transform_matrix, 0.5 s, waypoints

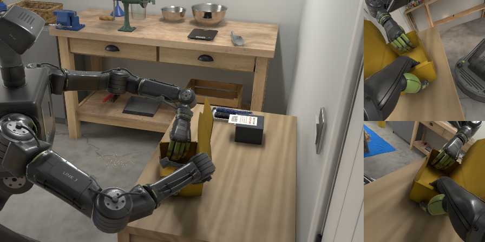R 484 -114 24, -25 10 -96, 8 99 8, 4, tips 14 43 123, 20 62 124, 4 63 123, -13 63 121, -27 65 109. L 495 108 26, -29 -6 -95, 11 99 -10, 4, tips 12 -43 124, 21 -63 124, 3 -63 123, -11 -63 121, -28 -64 109. Base. Camera 307 -1212 871, 15 87 -47, 99 -16 3
right matrix: -0.964 0.084 -0.252 0.484 0.062 0.993 0.096 -0.114 0.259 0.076 -0.963 0.024; gripper: 0.004; thumb: 0.014 0.043 0.123; index: 0.020 0.062 0.124; middle: 0.004 0.063 0.123; ring: -0.013 0.063 0.121; little: -0.027 0.065 0.109
left matrix: -0.950 0.113 -0.291 0.495 0.136 0.989 -0.059 0.108 0.282 -0.095 -0.955 0.026; gripper: 0.004; thumb: 0.012 -0.043 0.124; index: 0.021 -0.063 0.124; middle: 0.003 -0.063 0.123; ring: -0.011 -0.063 0.121; little: -0.028 -0.064 0.109
base: 0.000 0.000 0.000

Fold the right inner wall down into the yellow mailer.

right matrix: -0.935 0.102 -0.340 0.480 0.074 0.993 0.094 -0.112 0.347 0.063 -0.936 0.009; gripper: 0.000; thumb: 0.019 0.069 0.110; index: 0.021 0.053 0.121; middle: 0.004 0.061 0.122; ring: -0.012 0.062 0.121
left matrix: -0.918 0.096 -0.386 0.488 0.126 0.991 -0.052 0.108 0.377 -0.096 -0.921 0.009; gripper: 0.000; thumb: 0.017 -0.056 0.119; index: 0.021 -0.060 0.124; middle: 0.004 -0.065 0.124; ring: -0.012 -0.062 0.121
